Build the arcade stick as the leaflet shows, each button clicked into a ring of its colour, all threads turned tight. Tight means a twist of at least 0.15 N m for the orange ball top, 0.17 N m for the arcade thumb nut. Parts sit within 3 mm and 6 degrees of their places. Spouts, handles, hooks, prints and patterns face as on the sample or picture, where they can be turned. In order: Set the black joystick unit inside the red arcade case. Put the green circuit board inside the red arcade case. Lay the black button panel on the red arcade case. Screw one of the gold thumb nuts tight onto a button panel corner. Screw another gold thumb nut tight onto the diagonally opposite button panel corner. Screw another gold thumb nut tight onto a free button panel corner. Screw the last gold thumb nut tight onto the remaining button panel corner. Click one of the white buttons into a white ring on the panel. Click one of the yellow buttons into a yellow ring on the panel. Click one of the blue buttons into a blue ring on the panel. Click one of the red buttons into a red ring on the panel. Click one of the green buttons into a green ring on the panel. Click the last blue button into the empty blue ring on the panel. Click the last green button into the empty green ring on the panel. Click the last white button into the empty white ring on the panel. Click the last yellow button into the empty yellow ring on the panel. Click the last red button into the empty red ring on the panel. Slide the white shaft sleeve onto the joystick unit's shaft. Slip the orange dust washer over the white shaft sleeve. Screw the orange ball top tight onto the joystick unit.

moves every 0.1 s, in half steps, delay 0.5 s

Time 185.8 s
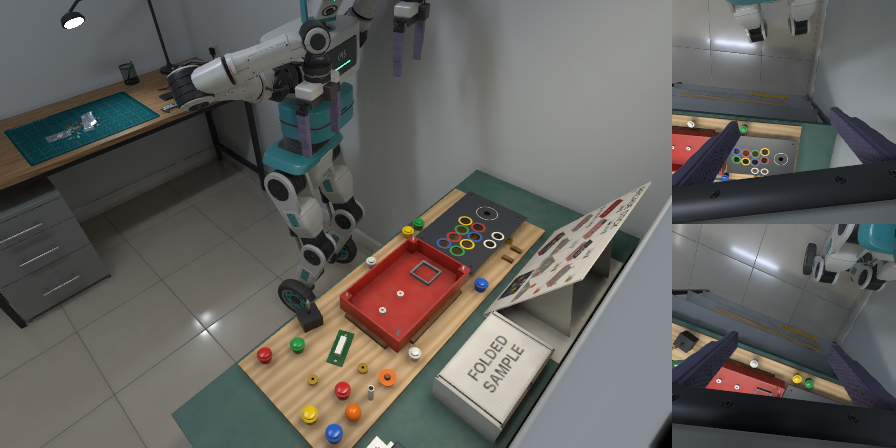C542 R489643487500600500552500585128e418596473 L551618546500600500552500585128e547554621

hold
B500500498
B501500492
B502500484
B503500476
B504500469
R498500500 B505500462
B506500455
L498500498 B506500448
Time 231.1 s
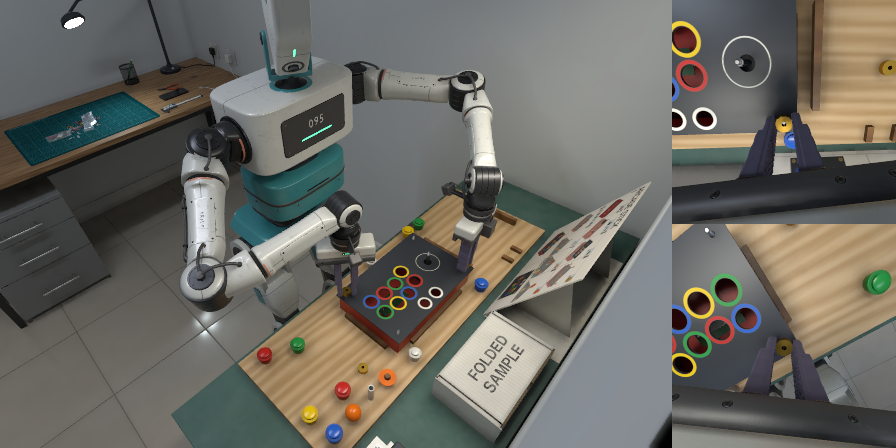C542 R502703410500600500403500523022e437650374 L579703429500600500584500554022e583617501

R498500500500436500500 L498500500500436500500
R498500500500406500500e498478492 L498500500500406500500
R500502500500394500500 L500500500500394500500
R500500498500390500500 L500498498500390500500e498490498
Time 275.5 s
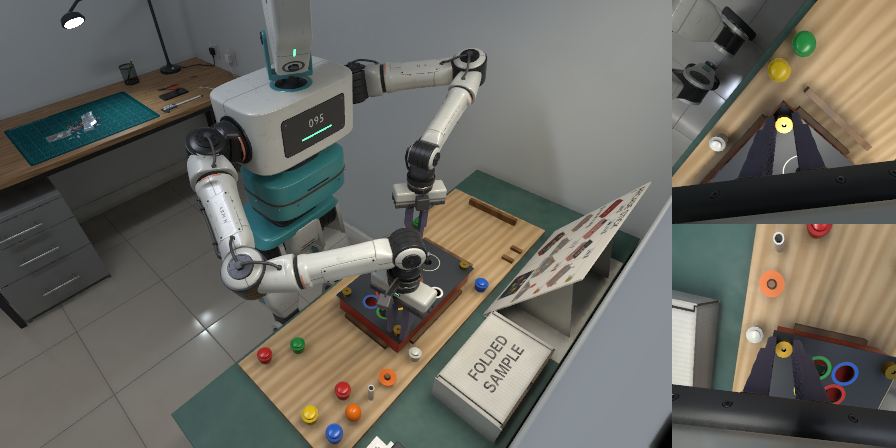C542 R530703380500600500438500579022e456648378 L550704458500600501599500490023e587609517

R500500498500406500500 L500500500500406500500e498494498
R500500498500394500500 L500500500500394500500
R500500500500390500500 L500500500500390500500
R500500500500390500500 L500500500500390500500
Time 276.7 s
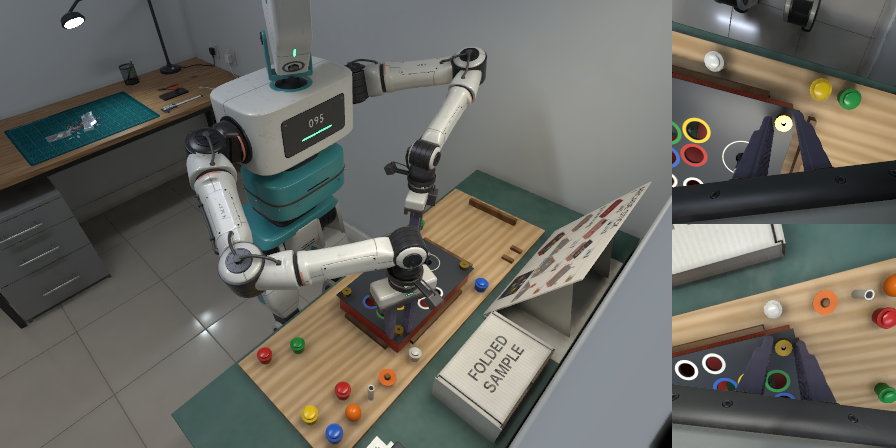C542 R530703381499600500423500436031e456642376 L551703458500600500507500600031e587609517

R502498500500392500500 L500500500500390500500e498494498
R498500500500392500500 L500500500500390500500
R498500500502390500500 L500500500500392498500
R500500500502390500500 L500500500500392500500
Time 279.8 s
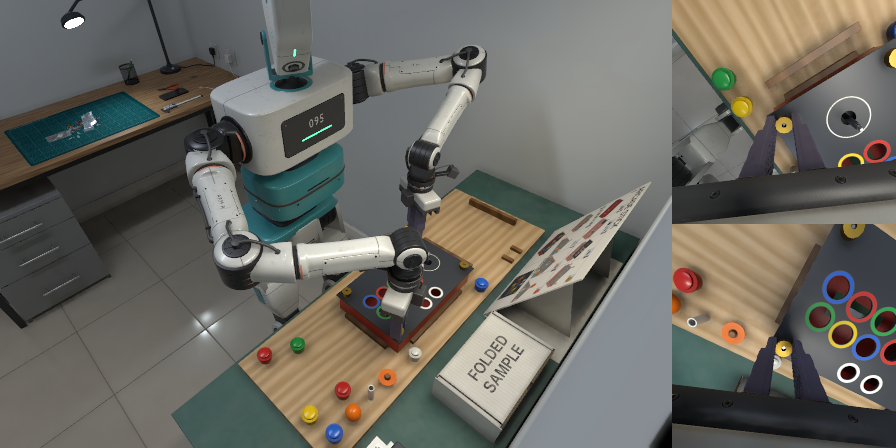C542 R530703381500600500560500580022e455634374 L551704457500600500516500401022e587607516

R498500498500610502500 L500498502500608500500e500496502
R498500498500610502500 L500498502500610500500
R498500498498610502500 L500498502502610500500
R498500498498610502500 L502498502502610500500
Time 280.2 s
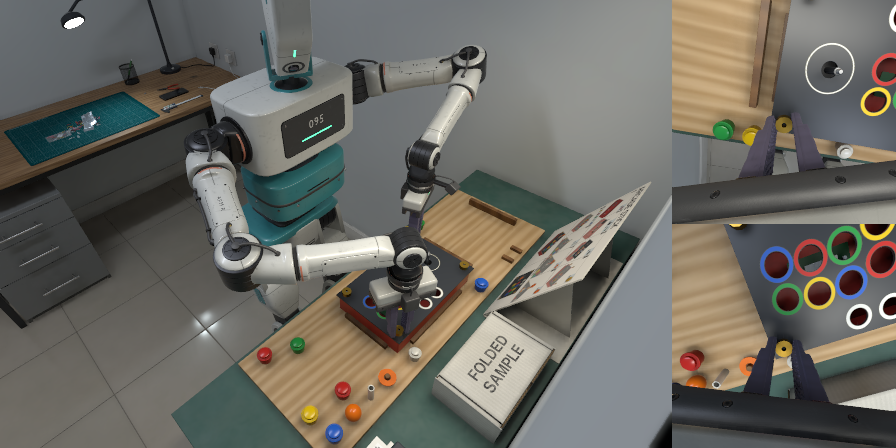C542 R530703381500600500600500510022e455635374 L551704457500600500438500422022e587608517

R496500498500610502500 L502498502500610500500e500498502
R496500498500610500500 L502498502500610500500
R496500500500610502500e500516504 L502498502502610500500
R496500500500610502500 L504498502502608500500
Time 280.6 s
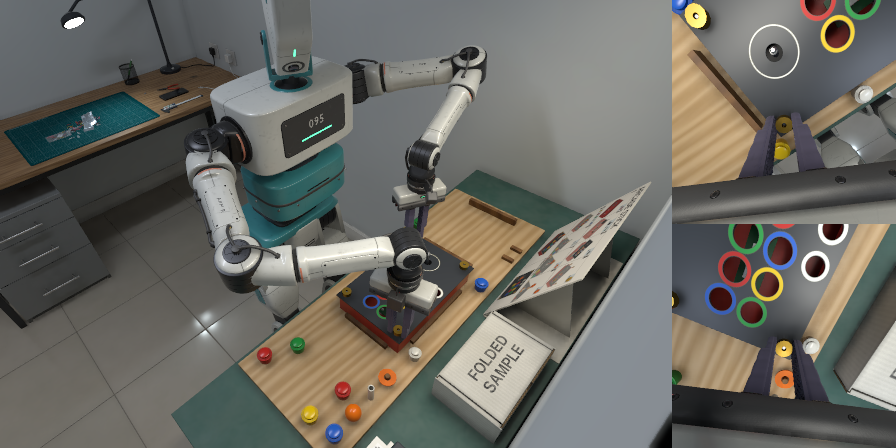C542 R530703381500600500574500433022e455637375 L550704457500600500400500493022e587608517

R496498500500608502500 L504498502500608500500
R496498500500608502500 L504498502500610498500e500498502
R496498500500610502500 L504498502500610498500
R496498502500610502500 L504498500500608498500
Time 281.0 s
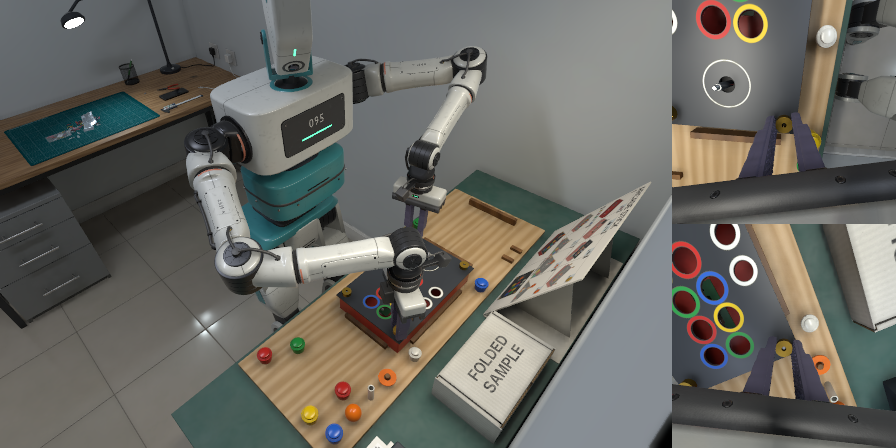C542 R531703381500600500500500400022e455639375 L550704457500600500428500569022e587608517

R496498502500610502500 L504498500500608498500e498496496
R498498502500610502500 L504498500500610498500
R498498502500610502500 L504498500500610498500
R498498502500610502500 L504498498500610500500e500498500
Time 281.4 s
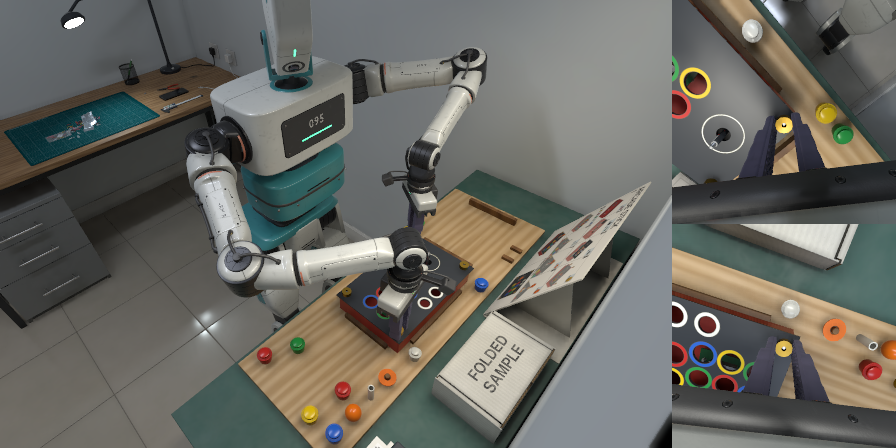C542 R530703380500600500420500441022e455642376 L550704457499600500513500599022e587609517

R498498502500608502500 L504498498500610500500
R498498502500608502500 L504498498498610500500
R500498502500604500510 L502498498498604500510e500496502
R500498502500578500509 L502498498498576500509
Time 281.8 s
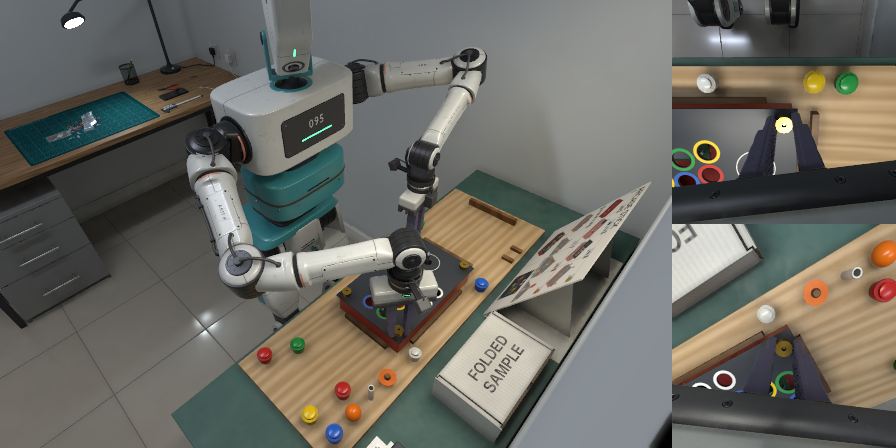C542 R530703380500600500400500510022e455645377 L550704458500600501576500565022e587609517

R500498502502544500500 L502498498498542500500
R500498502502506500500 L502498498498506500500
R500498500500474502500 L500498500500476500500
R500500498500438502500 L500500500500438500500
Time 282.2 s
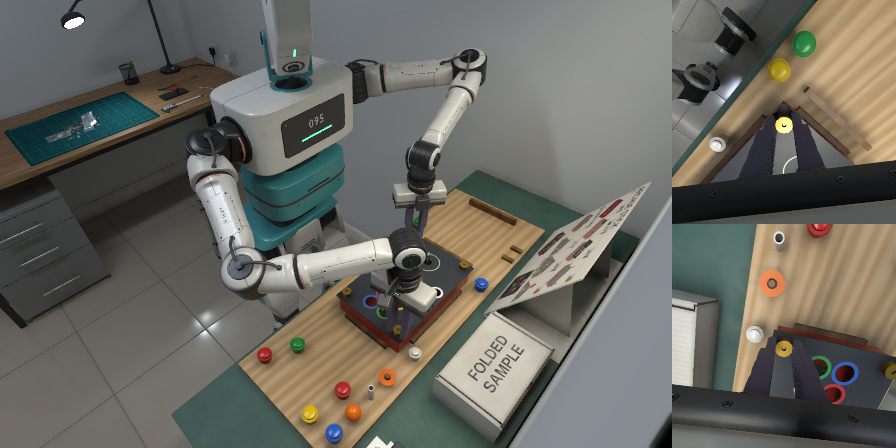C542 R530703380500600500444501583022e456648378 L550704458500600501598500483022e587609517

R500502500500406500500 L500500500500406500500
R498500498500392498500 L498500500500392500500e498496496
R498500500500390500500 L498500500500390500500
R500500500500392500500 L500500500500390500500
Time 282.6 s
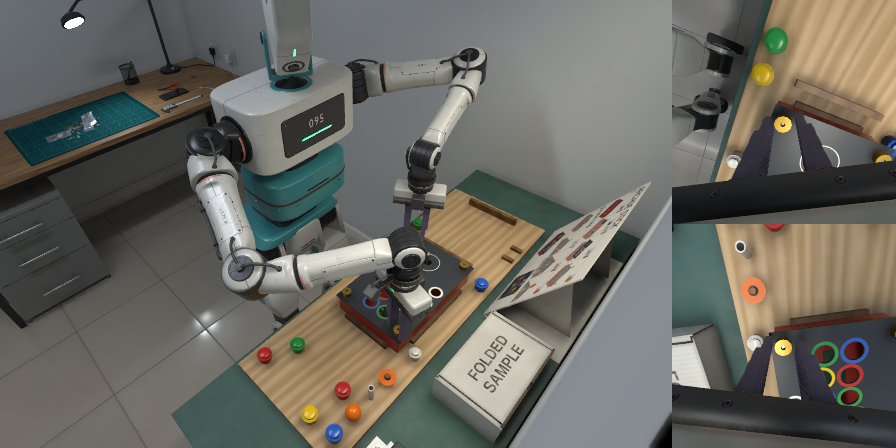C542 R530703381500600500441500581032e456648378 L551703457500600500599500486031e587609517

R502500502502392500500 L502500502500390500500e500498502
R500500500502390500500 L500500500500390500500
R500500498500390498500 L498500500500392500500
R500500498500390498500 L500500500500392500500e500498500
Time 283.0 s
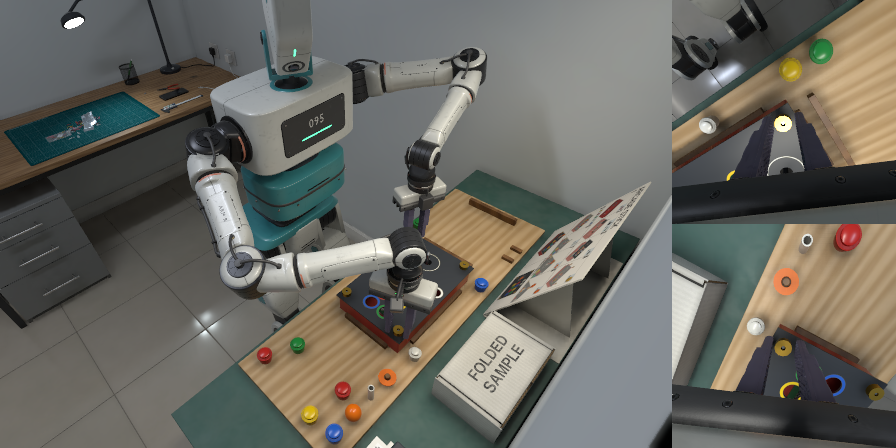C542 R530703381500600500401500514031e456645377 L550703457500600500578500562031e587609517

R500500500500390500500 L500500500500390500500
R500500500500392500500 L500500500500390500500
R500500500500392500500 L500500500500390500500e498494498
R500500500502390500500 L500500500500390500500
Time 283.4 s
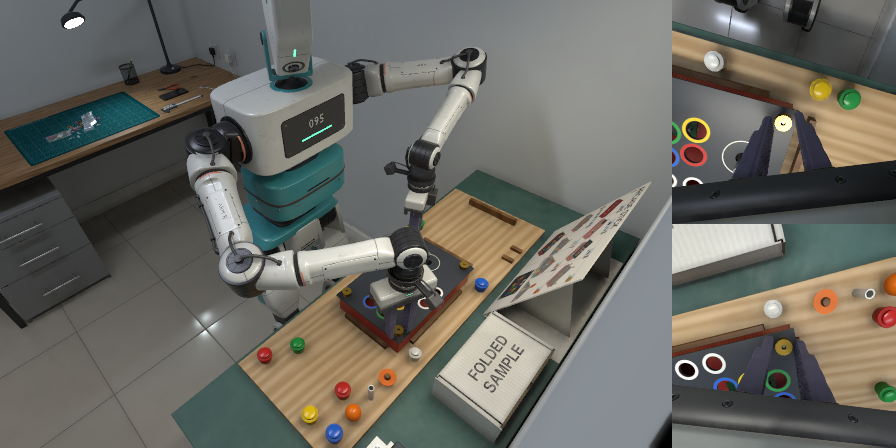C542 R530703380500600500423500436031e455642376 L550703458500600500507500600031e587609517

R500500500502390500500 L500500500500392500500
R500500500500390500500 L500500500500392500500
R500500502500390500500 L500500500500390498500e500494500
R500500500500392500500 L500500500500390498500
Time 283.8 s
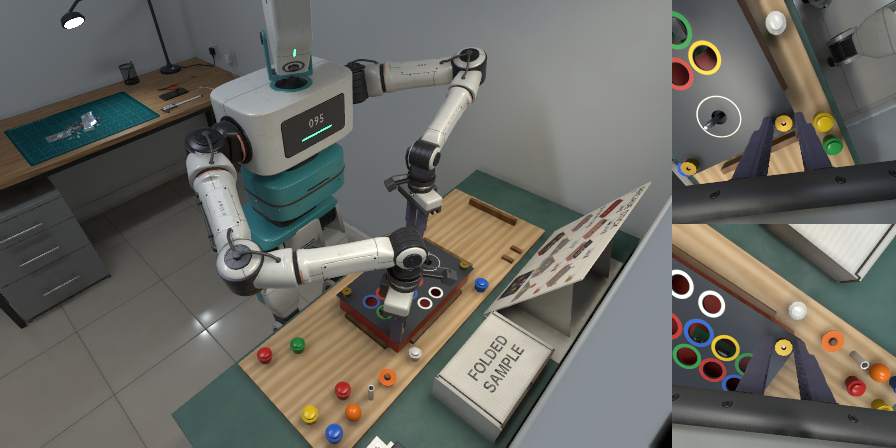C542 R530703381500600500495500400031e455640375 L551703457500600500431500572031e587608517

R500500500502392500500 L500500500500390500500
R500500500502390500500 L500500500500390500500
R500500500500390500500 L500500500500390500500e498492498
R500500500500390498500 L500500500500392500500
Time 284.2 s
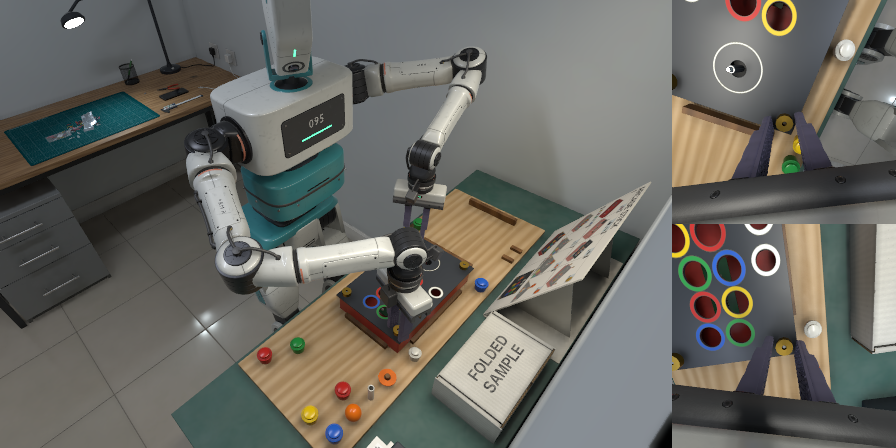C542 R530703381500600500563500423031e455637375 L551703457500600500400500508031e587608517

R500500500500390500500 L500500500500392500500
R500500500500390500500 L500500500500390500500
R500500500500392500500 L500500500500390498500
R500500500500392500500 L500500500500390498500e498494496
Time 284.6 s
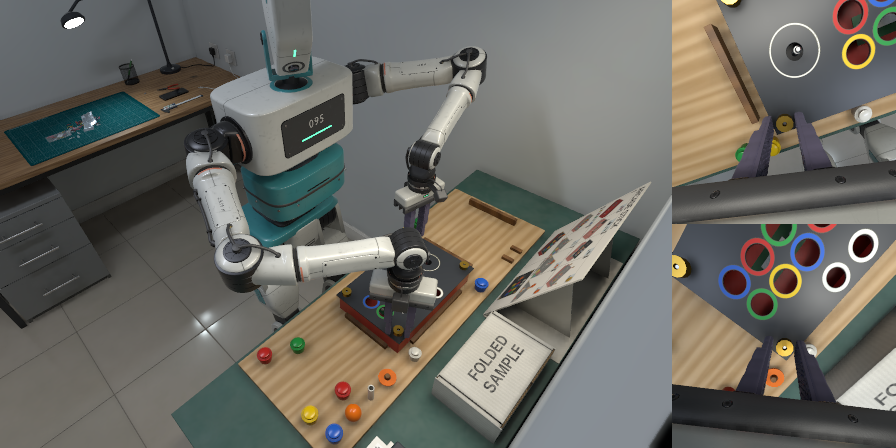C542 R530703381500600500600500505031e455636375 L551703457500600500435500424031e587608517

R500500500500396500483 L500500500500396500483
R500500500500422500500 L500500500500424500500
R500500500500454500500 L500500500500456500500
R500500500500480500500 L500500500500480500500
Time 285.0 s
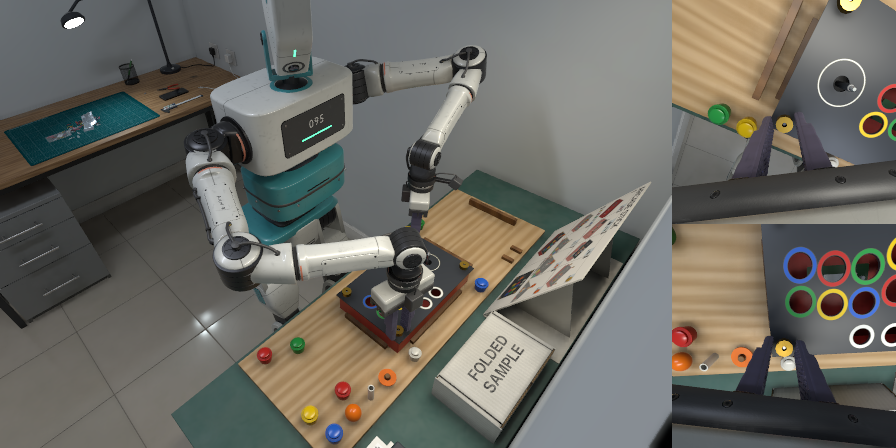C542 R530703381500600500571500570031e455634374 L551703457500600500501500400031e587608517

hold
hold
hold
hold
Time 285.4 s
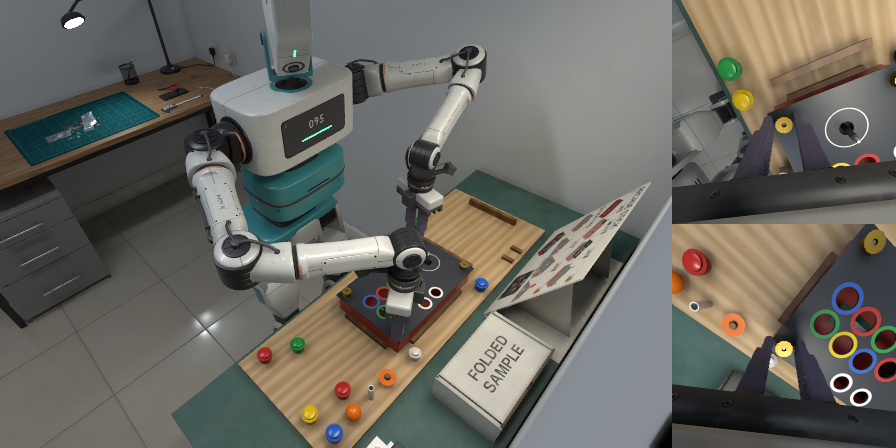C542 R530703381500600500519500598023e455633374 L551703458500600500557500418023e587607517

R500500500500514500500 L500500498500514500500
R500500500500532500500 L500500498500532500500
R500500500500564500500 L500500498500564500500e500498498
R500500500500594500500 L500500500500594500500
R500500500500606500500 L500500500500606500500
R500500498500608500500 L500500500500608500500e500496502
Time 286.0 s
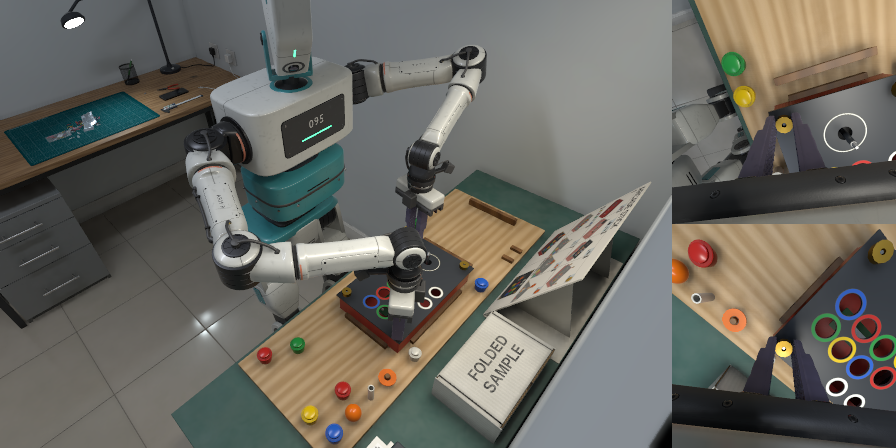C542 R530703381500600500522500597022e455633374 L551703458500600500555500416023e587607517

R500500498500610500500 L500500500500610500500
R500500498500610500500 L500500502500610500500
R498500498500610500500 L500498502500610500500
R498500498500610502500 L500498502502610500500e500498500
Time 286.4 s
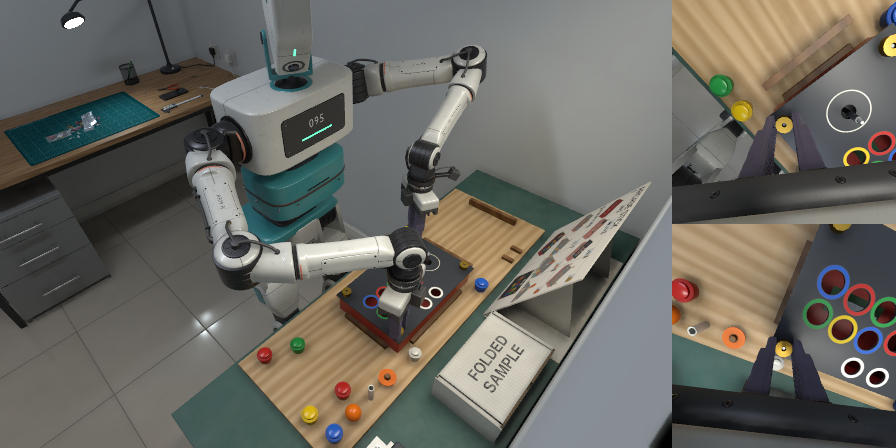C542 R530703381500600500568500573022e455634374 L551704457500600500506500400023e587608517

R498500498500610502500 L500498502502610500500
R498500498500610500500 L500498502500610500500
R498500498500610502500 L502498504500608500500e500496504
R496500498500610502500 L502498504502608500500
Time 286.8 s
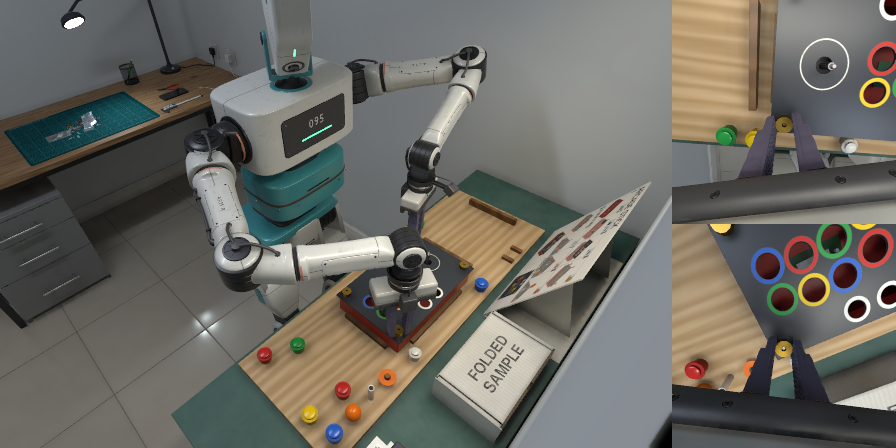C542 R530703381500600500600500499022e455636375 L551704457500600500430500428023e587608517

R496500498500610502500 L502498504502610500500
R496500500500610502500 L502498504502610500500
R496500500500610502500 L504498502502610498500e500500498
R496500500500610502500 L504498502500610498500
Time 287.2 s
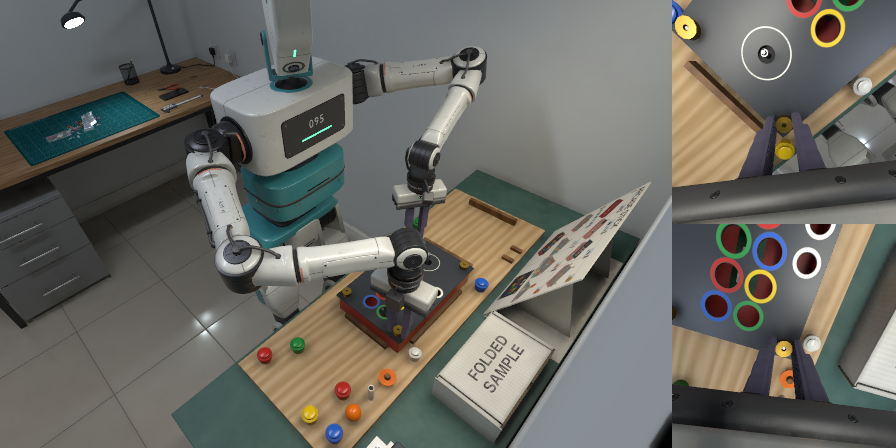C542 R531703381500600500567500426022e455638375 L550704457500600500400500504023e587608517

R496500500500610502500 L504498502500608500500e500498502
R496500502500610502500 L504498502500608498500
R496498502500608502500e502518506 L504498500500610498500
R496498502500608502500 L504498500500610498500
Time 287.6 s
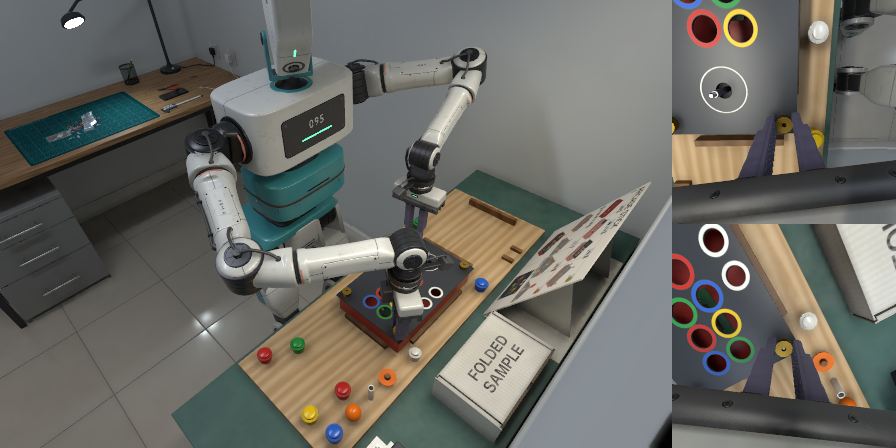C542 R531704381501600500490500401022e455639375 L550704457500600500435500576023e587609517

R498498502500610502500 L504498500500610498500e500498500
R498498502500610502500 L504498500500610498500
R498498502502610502500 L504498498500608498500
R498498502502610502500 L504498498500608500500e498498496
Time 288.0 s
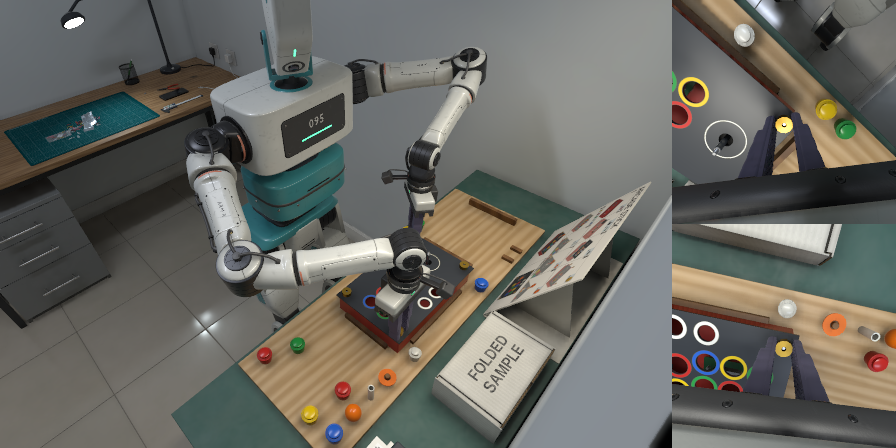C542 R530704380501600500419501441022e455642376 L550704457500600500513500599023e587609517

R498498502500608502500 L504498498500610500500
R500498502500604502510 L502498498498604500510
R500498502500576502509 L502498498498576500508e500496502
R500498502500542500500 L502498498498544500500
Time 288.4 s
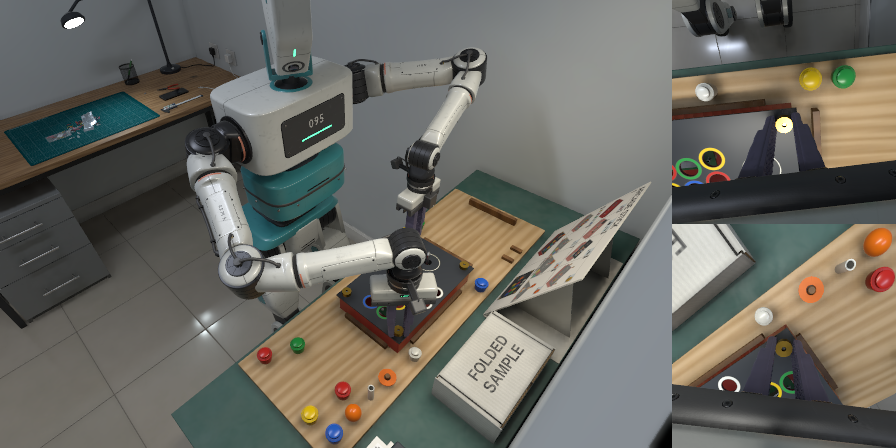C542 R530704380501600500402501520022e455646377 L550704458500600501582500557023e587610517

R500498502500508500500 L502498498498508500500
R498502500500476500500 L500498500500476500500
R500502498502436500500 L500500500500436500500
R500500498502406500500 L500500500500406500500
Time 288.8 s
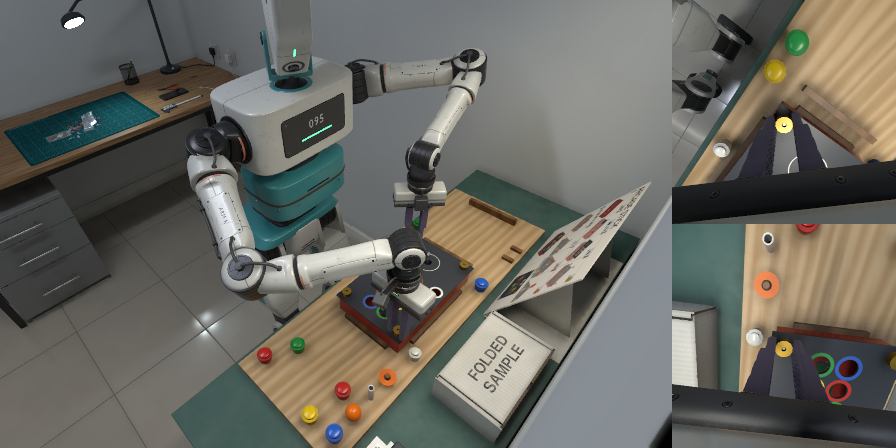C542 R530704380500600500444500583022e456648379 L550704458500600501599500483023e587609517

R500498500500394500500 L500500500500392500500e498498496
R500500500500390500500 L498500500500390500500
R500500500500390500500 L498500500500390500500
R500500500500392500500 L500502500500390500500e498498496
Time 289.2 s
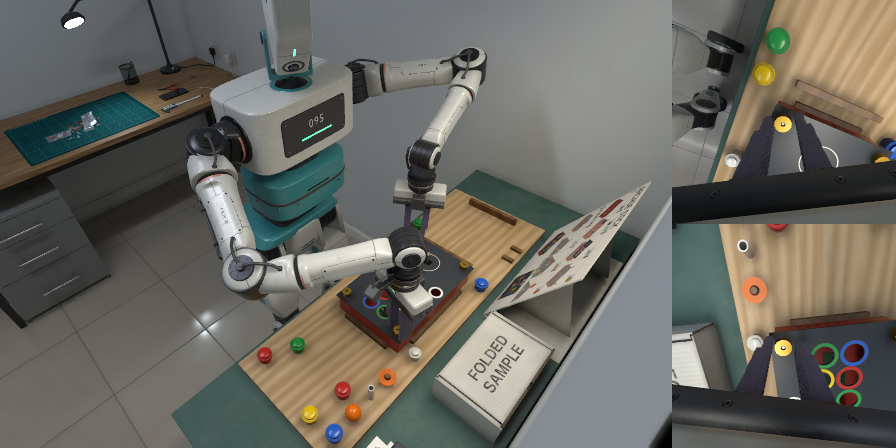C542 R530704381500600500441500581031e456647378 L551703457500600500599500486031e587609517

R500500500500390498500 L500502500500390500500
R500500500502390498500 L500500500500392500500
R500500500500390500500 L500498500500392500500e500496502
R500500500500392500500 L500500500500390500500
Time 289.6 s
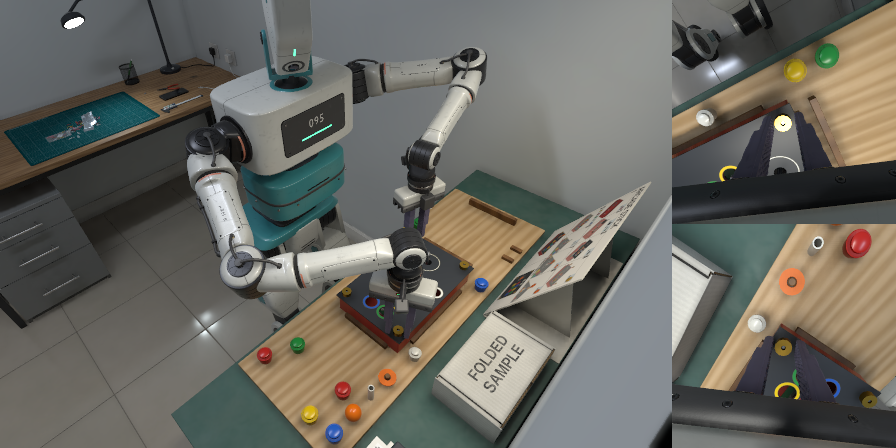C542 R530703381500600500401499514031e456644377 L550703457500600500578500562031e587609517

R500500500500392500500 L500500500500390500500
R500500498500390500500 L500500500500390500500e500496500
R500500500502390500500 L500500500500390500500
R500498500502390500500 L500500500500392500500
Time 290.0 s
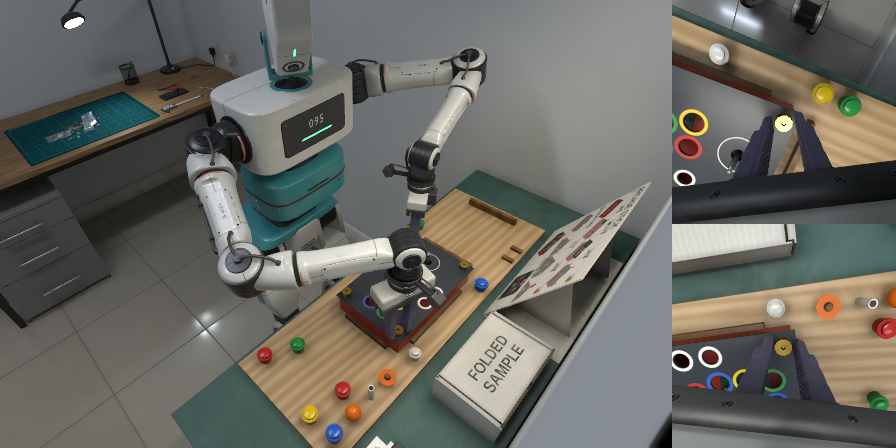C542 R530704381500600500423500436031e455642376 L550704457500600501507499600031e587609517

R500500500500390500500 L500500500500392498500
R500500500500392498500 L500500500500390498500e500496500
R500500500502392500500 L500500500498390500500
R500500500500390500500 L500500500500390500500e500496502
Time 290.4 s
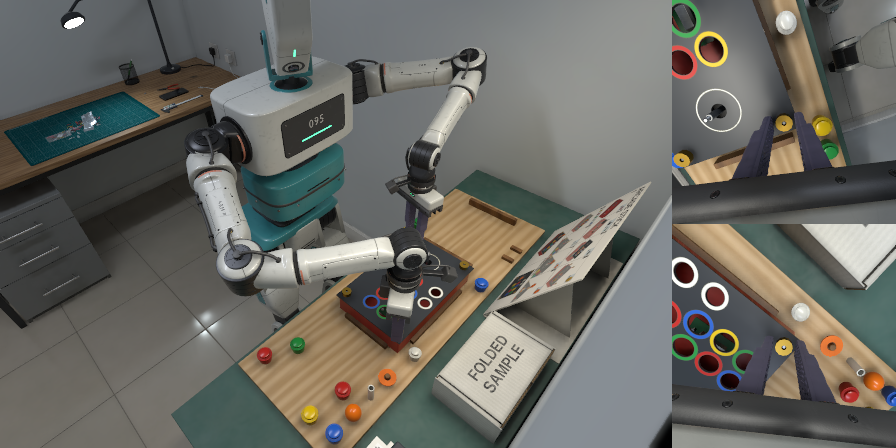C542 R530703381500600500496500400031e455639375 L550703457500600501431499572031e587608517

R502500502500390500500 L500502500500390500500
R500500500500390500500 L500500500500392500500
R500498500502390500500 L500500500500392500500e498494498
R500500500500390500500 L500500500500390500500
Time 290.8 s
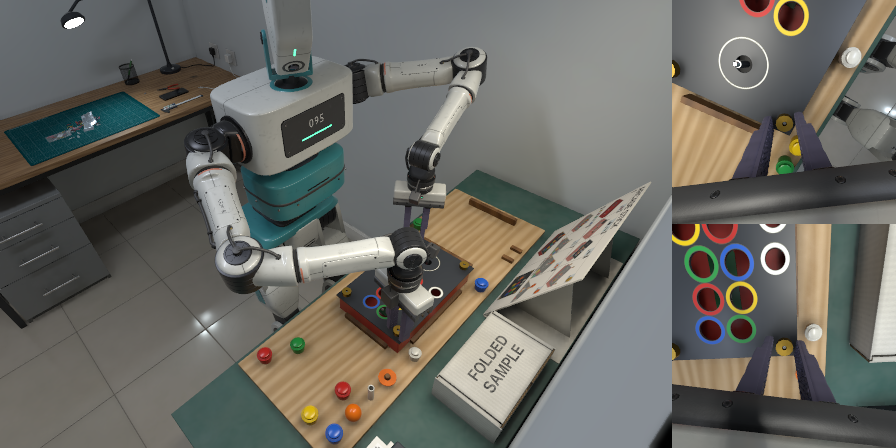C542 R530704380500600500578500437031e455637375 L550703457500600500401500487031e587608517

R500500500500392500500 L500500500500390498500
R500500500500392500500 L500500500500390500500
R500500500500390500500 L500500500500390500500e500496500
R498500500500396500483 L500500500500396500484
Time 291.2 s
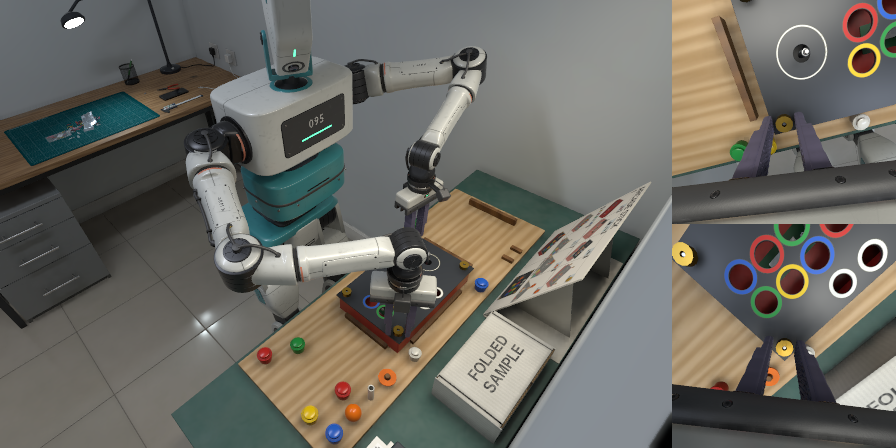C542 R530703381500600500600500505031e455635375 L550704457500600500434500425031e587608517

R500500500500424500500 L500500500500424500500
R500500500500454500500 L500500500500456500500
R500500500500478500500 L500500500500480500500
hold
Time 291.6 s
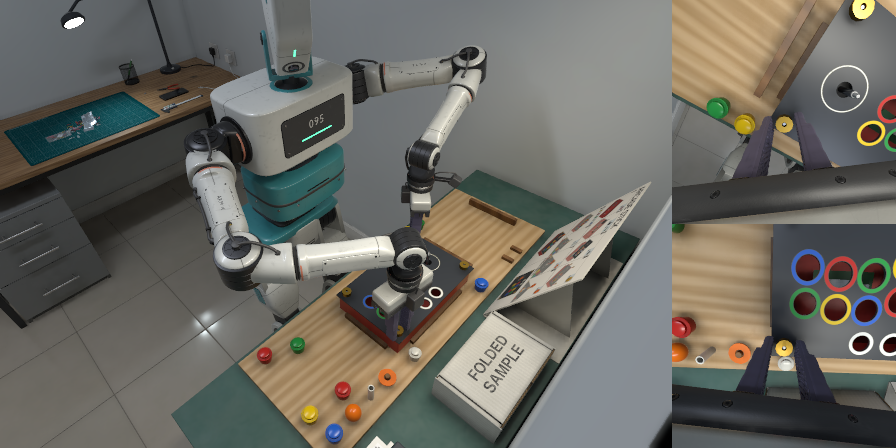C542 R530703381500600500564500577031e455634374 L551704457500600500512500401031e587608517

hold
hold
L500500498500500500490
hold
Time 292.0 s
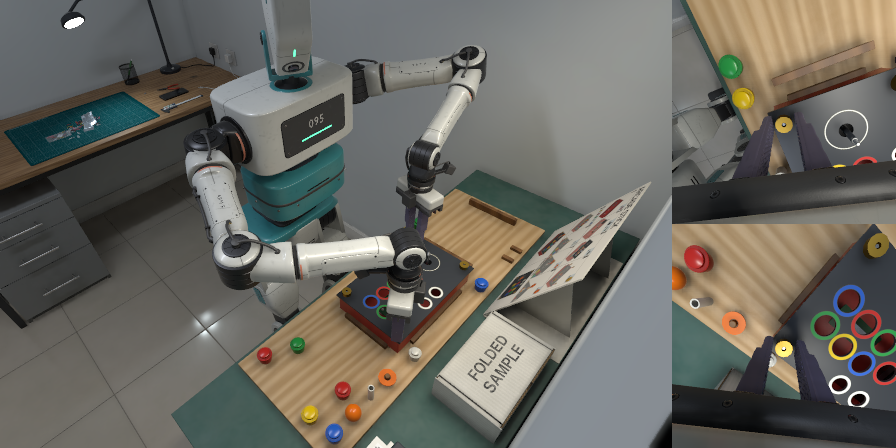C542 R530703381500600500519500598031e455633374 L551704458500600500558500418022e587608517

hold
R500500500500514500500 L500500500500514500500
R500500500500532500500 L500500500500532500500
R500500500500564500500 L500500500500562500500e498494498
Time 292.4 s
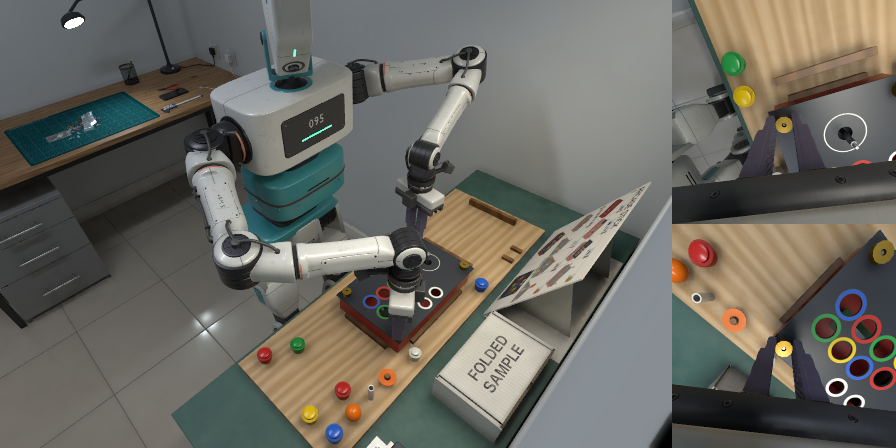C542 R530703381500600500518500598022e455633374 L551704458500600500558500419022e587608517

R500500500500592500500 L500500500500592500500
R500500498500604500500 L500500500500606500500
R500500498500608500500 L500500500500608500500
R500500498500608500500 L500500500500606500500
R500500498500608500500 L500500500500606500500e500498500
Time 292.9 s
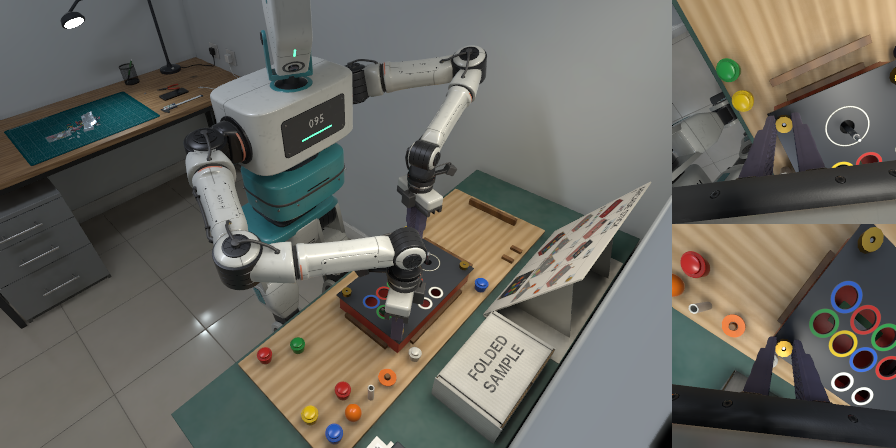C542 R530703381500600500543500590022e455634374 L551704458500600500536500407022e587607517

R498500498500608500500 L500500502500608500500
R498500498500608500500 L500500502500608500500
R498500498500608502500 L500500502500608500500e500500502
R498500498500608502500 L500500502500608500500
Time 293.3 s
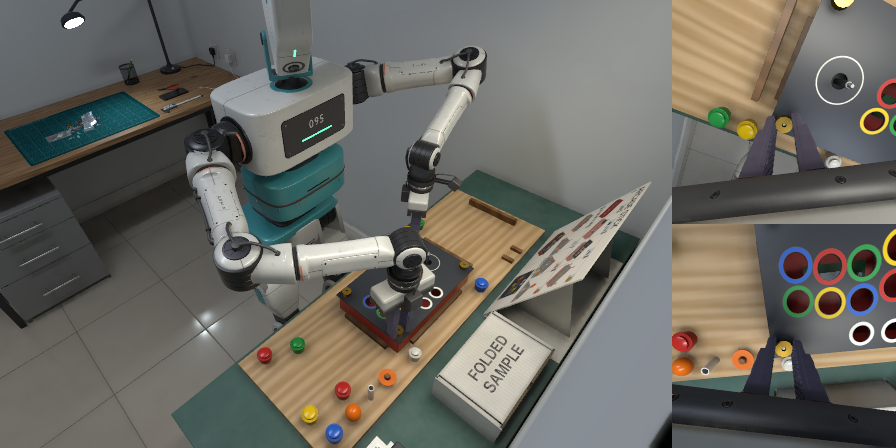C542 R530703381500600500595500532022e455635374 L551704457500600500457500410022e587608517

R496500498500608502500 L502500502500608500500
R496498498500608502500 L502500502500606500500e500498502
R496498498500608502500 L502500502500606500500
R496498498500608502500 L502500502502608500500
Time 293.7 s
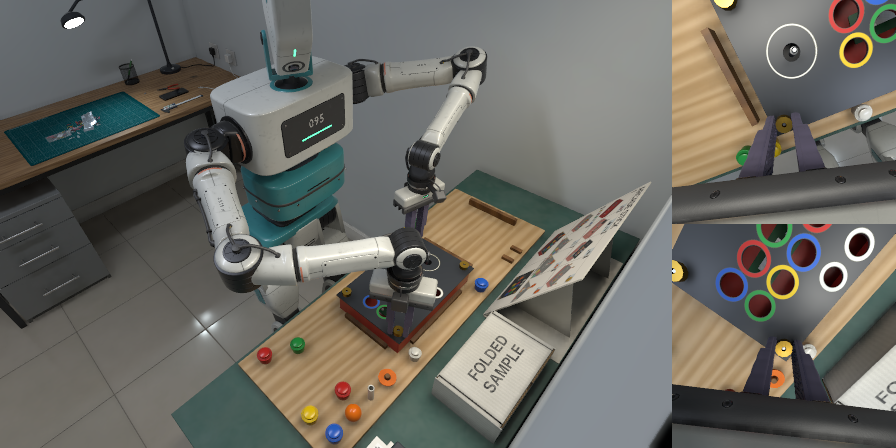C542 R530704381500600500588500452022e455637375 L550704457500600500405500469022e587608517

R496498500500608502500 L504500502502608500500
R496498500500604502500 L504500502500604500500e500498502
R500498500500584500500 L504500502500584500500
R500498500500566500500 L504500500500566498500
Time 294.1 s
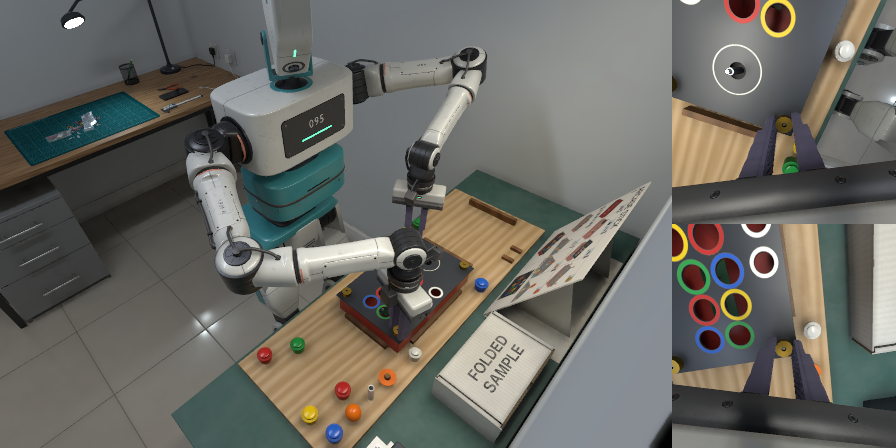C542 R531704381501600500525500403022e455638375 L550704457500600500412500548022e587608517

R500498498500558500500 L502500500500558498500
R500500498500554500500 L500500500500554500500
R500500498500546500500 L498500500500544500500
R498500500498534502500 L498500500500534500500
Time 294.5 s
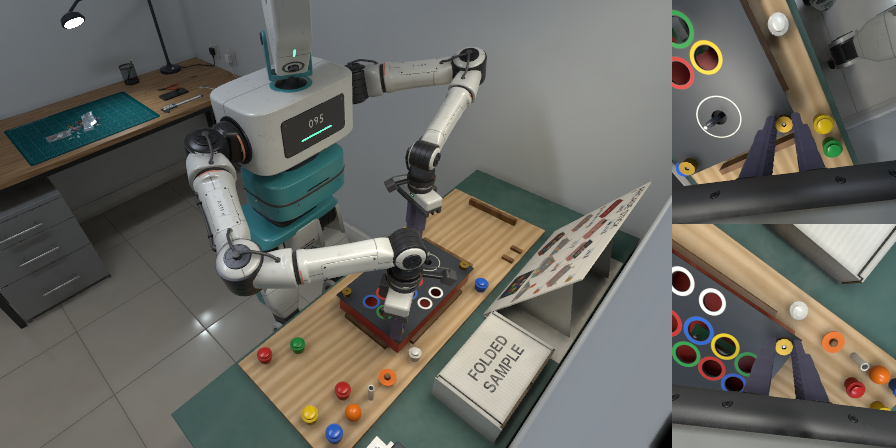C542 R530704381500600500455500411023e455640376 L550704457499600500467500594022e587609517

R498500500498518502500 L498500500500522500500
hold
R500500498500502500500
hold
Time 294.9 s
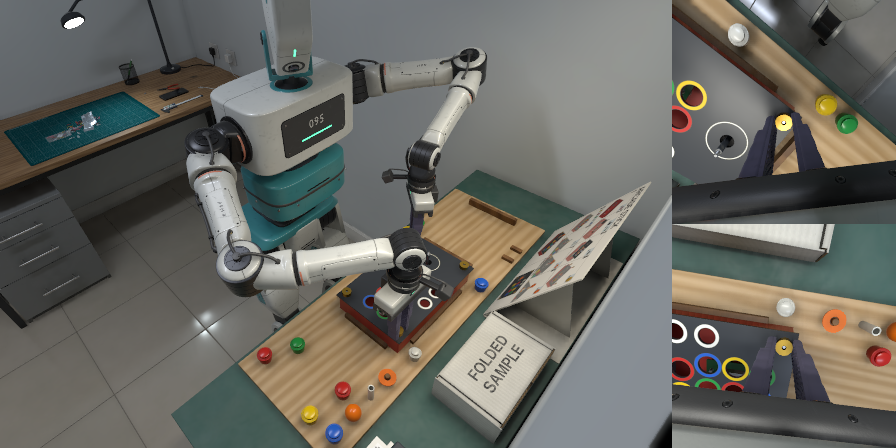C542 R530703381500600501424501435023e455641376 L551704457500600500505500600022e587609517

R500500498500504500490 L500500500500504500500
R500500498500514500500 L500500500502516500500
R500500498500524500500 L500500500502526500500
R498500500500518500500 L500500500500520500500e498492498
R498500500
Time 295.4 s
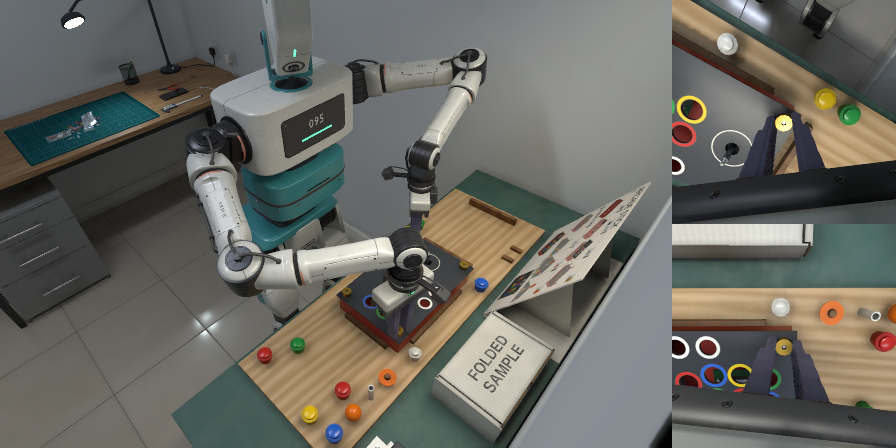C542 R530703381500600500419500442022e455641376 L551704457500600500513500599022e587609517

R498500500500504500500
hold
hold
hold
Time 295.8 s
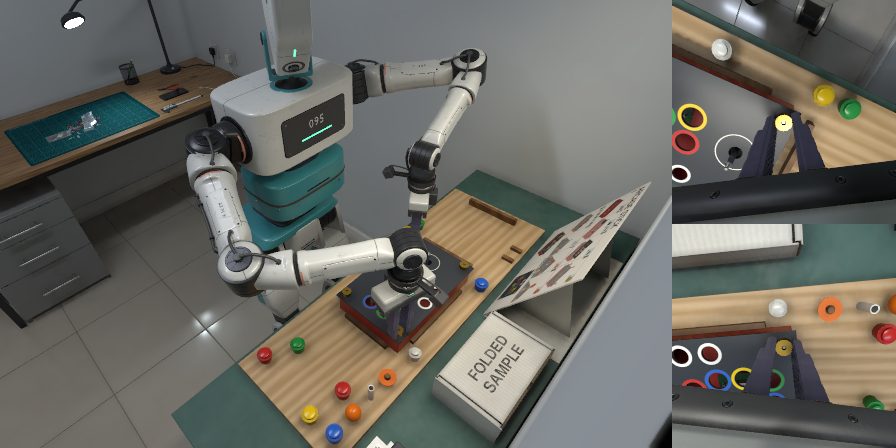C542 R530703381500600500413500450022e455642376 L551704457500600500524500597022e587609517

R498500500500502500510 L498500502500502500510
R498500500500502500509 L498500502500502500509
hold
L500500500
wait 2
